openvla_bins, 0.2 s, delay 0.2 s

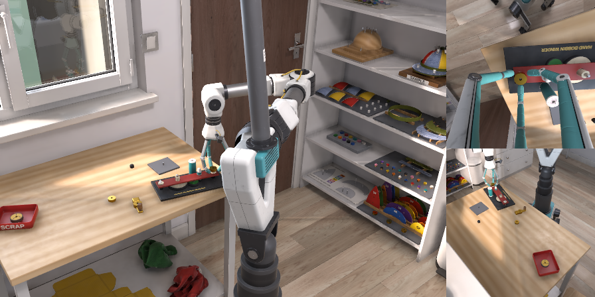R -40 79 1955, -1 87 48, -98 -9 15, 35, tips 0 -24 199, 21 12 200, -21 12 200. Base. Camera 1854, 1 -87 -49

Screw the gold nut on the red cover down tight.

128 127 128 127 130 129 33 128 130 128 126 127 128 130 128 128 128 128 128
